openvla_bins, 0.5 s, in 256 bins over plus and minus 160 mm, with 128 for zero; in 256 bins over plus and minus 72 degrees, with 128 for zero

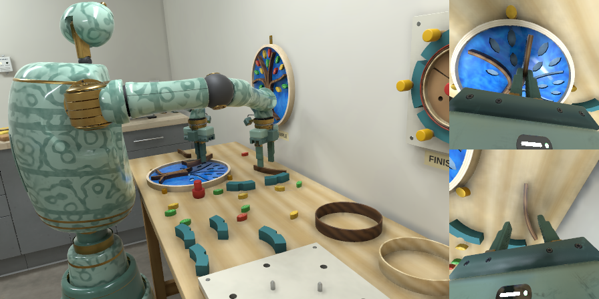R 144 40 1220, 8 96 25, 65 -25 72, 55. L -86 34 1305, 9 96 26, 81 9 -58, 8. Base. Camera 416, -8 -96 -26

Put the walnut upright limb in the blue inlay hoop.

133 139 133 128 128 128 50 128 136 127 127 130 129 0 128 128 128
